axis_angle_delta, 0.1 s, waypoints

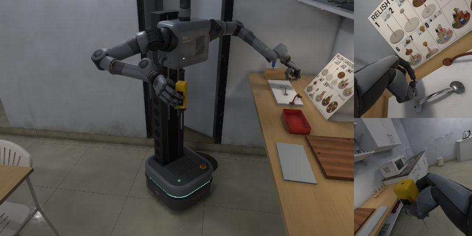R 473 -380 266, 71 51 -49, 61 -79 7, 36, tips 23 18 124, 26 71 125, 6 70 124, -14 67 120. L 448 613 83, 0 0 -100, -70 -71 0, 0, tips 17 -35 108, 25 -53 109, 6 -44 69, -13 -41 62. Base. Camera 1212 -1020 702, -67 56 -48, 64 77 -1

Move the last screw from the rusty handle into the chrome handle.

right position: -0.1 0.0 0.0; rotation: 0.41 -0.12 -0.91 0.5; gripper: 2.1; thumb: 0.2 3.0 -0.9; index: -0.1 -1.7 -0.5; middle: 0.0 -0.9 -0.3; ring: 0.0 -0.4 -0.1
left position: -5.3 2.5 -0.4; rotation: 0.00 0.00 1.00 18.7; thumb: 0.1 -0.3 -0.2; index: 0.0 0.2 -0.1; middle: 0.0 0.0 0.1; ring: 0.0 0.1 0.0
base: 0.0 0.0 -0.1
